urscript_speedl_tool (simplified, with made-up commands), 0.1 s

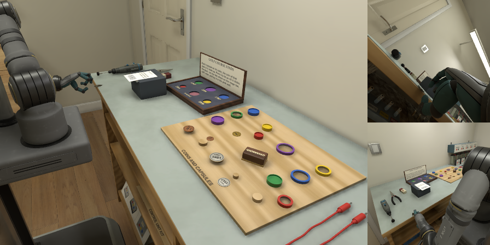R -401 453 1096, 76 62 18, 61 -78 14, 12, tips 14 22 90, 14 57 92, 5 37 62. Base. Camera 456, 0 50 87, 100 0 0

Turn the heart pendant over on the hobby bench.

speedl(in_tool([0.003, 0.011, 0.030, -0.34, 0.46, -0.32]), a=5)
rq_move(216)
set_thumb([0.000, 0.000, 0.000])
set_index([0.000, 0.000, 0.000])
set_middle([0.000, 0.000, 0.000])
set_base([0.000, 0.000, 0.00])
